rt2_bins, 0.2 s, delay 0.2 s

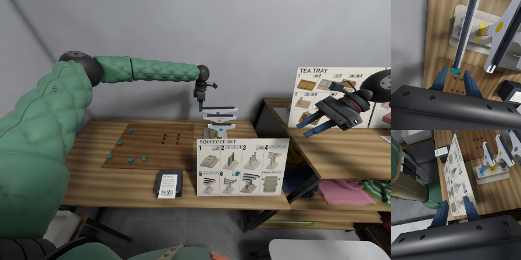R 532 -350 376, -5 62 -79, 100 9 0, 36. L 859 48 234, 0 -1 -100, -100 -10 0, 38. Base. Camera 146 4 697, 73 8 -68, 11 -99 0

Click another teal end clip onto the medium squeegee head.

0 128 128 128 128 128 128 172 105 154 138 128 128 139 166 128 128 128
